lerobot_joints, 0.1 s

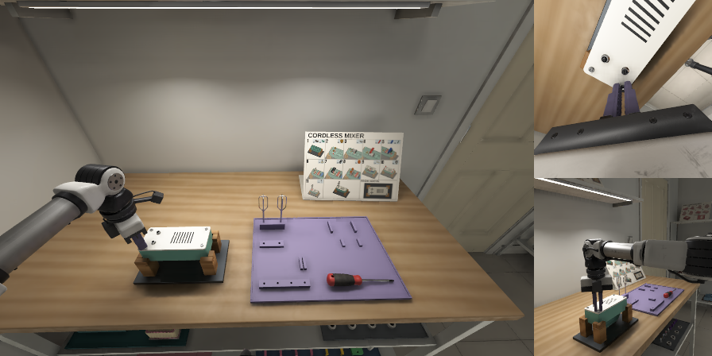R joints -82 98 87 104 81 91 35, 673 240 142, 0 0 -100, -84 -54 0, 7. Torso joints 671. Base. Camera 255 -21 627, 78 -19 -60, -24 -97 0
{"j1.pos": -81.6, "j2.pos": 98.3, "j3.pos": 87.1, "j4.pos": 104.1, "j5.pos": 81.2, "j6.pos": 90.6, "j7.pos": 34.6, "grip.pos": 7, "t1.pos": 671.3, "forward.pos": 0.0, "left.pos": 0.0, "turn_left.pos": 0.0}

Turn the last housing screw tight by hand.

{"j1.pos": -81.5, "j2.pos": 97.0, "j3.pos": 86.1, "j4.pos": 103.8, "j5.pos": 82.2, "j6.pos": 91.9, "j7.pos": 65.2, "grip.pos": 0, "t1.pos": 671.3, "forward.pos": 0.1, "left.pos": 0.0, "turn_left.pos": 0.0}
